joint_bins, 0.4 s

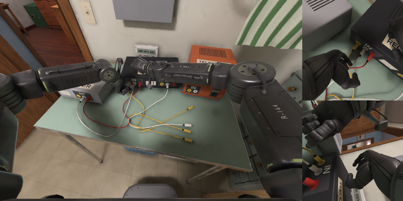R joints 89 16 -108 74 -2 -12 66, 680 80 137, 69 21 -70, 22 86 47, 13, tips 15 21 90, 14 58 91, 5 37 62, -8 34 55, -18 33 50. L joints 89 41 -102 92 83 -54 129, 586 101 74, 7 -78 -62, -42 -59 69, 13, tips 14 -22 91, 14 -57 91, 6 -37 63, -8 -34 56, -18 -33 50. Torso joints 740. Base. Head 0 50. Camera 129 0 527, 64 0 -77, 0 -100 0

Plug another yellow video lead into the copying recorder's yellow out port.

116 139 146 133 103 144 114 44 128 128 128 128 128 128 128 128 128 128 128 128 128 128 128 132 129 121 164 88 130 126 41 128 128 128 128 128 128 128 128 128 128 128 128 128 128 128 128 128 128 128 128 128
